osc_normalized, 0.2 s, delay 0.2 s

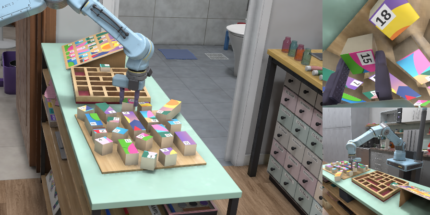R 700 38 64, 0 0 -100, 97 -22 1, 38. Base. Camera 678 -1659 763, 6 92 -39, 99 -3 10

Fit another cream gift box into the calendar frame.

[-0.102, 0.138, 0.066, -0.005, 0.016, 0.066, 0.09, 0.000, 0.000, 0.000]
